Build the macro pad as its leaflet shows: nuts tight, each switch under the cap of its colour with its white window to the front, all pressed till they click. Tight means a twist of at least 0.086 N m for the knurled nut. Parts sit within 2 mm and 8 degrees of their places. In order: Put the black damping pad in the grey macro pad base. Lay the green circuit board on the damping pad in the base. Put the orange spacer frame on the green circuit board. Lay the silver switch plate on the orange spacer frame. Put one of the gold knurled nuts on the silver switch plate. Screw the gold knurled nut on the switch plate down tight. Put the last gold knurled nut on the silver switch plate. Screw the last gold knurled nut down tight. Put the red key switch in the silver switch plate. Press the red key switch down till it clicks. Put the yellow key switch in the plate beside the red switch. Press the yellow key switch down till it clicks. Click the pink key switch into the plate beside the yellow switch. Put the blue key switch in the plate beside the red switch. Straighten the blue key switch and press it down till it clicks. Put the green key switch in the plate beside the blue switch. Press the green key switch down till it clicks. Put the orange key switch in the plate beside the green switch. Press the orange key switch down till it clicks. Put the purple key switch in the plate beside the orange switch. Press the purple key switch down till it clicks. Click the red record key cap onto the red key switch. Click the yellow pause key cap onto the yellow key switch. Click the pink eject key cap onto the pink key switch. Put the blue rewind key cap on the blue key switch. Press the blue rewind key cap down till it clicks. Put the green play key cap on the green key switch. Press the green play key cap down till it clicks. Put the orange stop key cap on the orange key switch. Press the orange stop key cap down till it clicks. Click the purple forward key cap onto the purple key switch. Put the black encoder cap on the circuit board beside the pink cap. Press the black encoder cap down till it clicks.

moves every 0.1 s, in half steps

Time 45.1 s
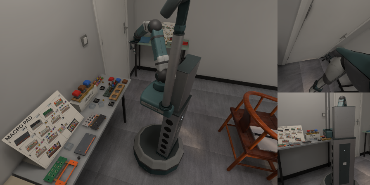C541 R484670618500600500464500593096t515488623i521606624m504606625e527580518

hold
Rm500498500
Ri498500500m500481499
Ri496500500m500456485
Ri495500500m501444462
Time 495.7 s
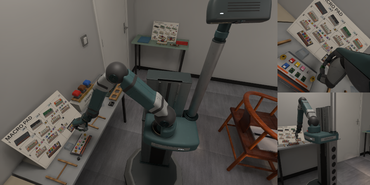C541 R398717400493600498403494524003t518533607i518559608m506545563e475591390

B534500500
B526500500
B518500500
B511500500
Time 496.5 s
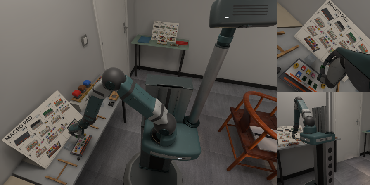C541 R396717388493600498403494524003t518533607i518559608m506545563e473591377

hold
R509512489501498506500
R521524478501496511500
R530538468502496517500
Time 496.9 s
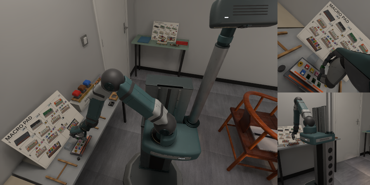C541 R398719386490599498403490523003t518533607i519559608m506545563e472592377

R530546468503496518500
R522548477503496513500
R510540488501498506500
R502522494
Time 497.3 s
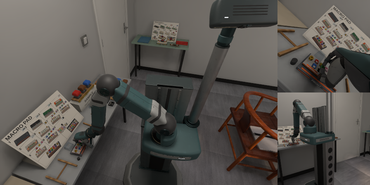C541 R402729381481598499404481520003t518533607i519559608m506545563e466598376

hold
hold
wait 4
R502506501502498501500
R503512500503496500500
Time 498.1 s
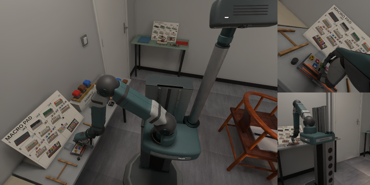C541 R402729381480598499404481520003t518533607i519559608m506545563e465599376

R501512498
R500508500
R500506500500500500500
hold
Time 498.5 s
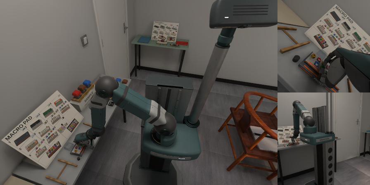C541 R402731381481598500404481519003t518533607i519559608m506545563e464601376

hold
hold
Rt500505498i500496498
Rt500499500i500499500
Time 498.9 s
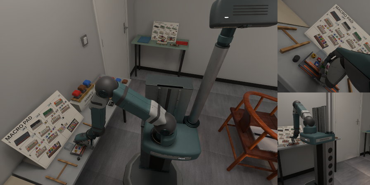C541 R402732381481598500404481519003t518533607i519559608m506545563e464601376

Rt500498500i500502500
hold
Rt500499500
Ri500502500m500499503
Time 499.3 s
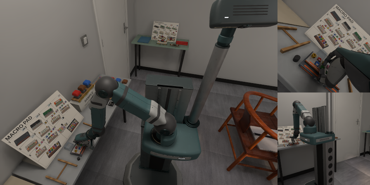C541 R402732381481598500404481519006t518532607i519561608m506545563e464601376

R502496501500500497500m500499506
R506488499498500493500i499501500
R508486499499500489500m500500506
R511490499499500486500m500500506
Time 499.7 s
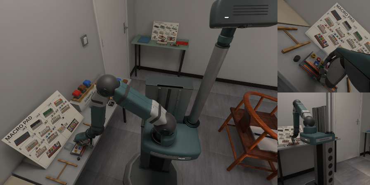C541 R404730381486599499403487519006t518532607i518562608m506543570e466598375

R511498499497500485500
R508502499497500487500
R506506499499500492500t500501500
R503510500m500500501
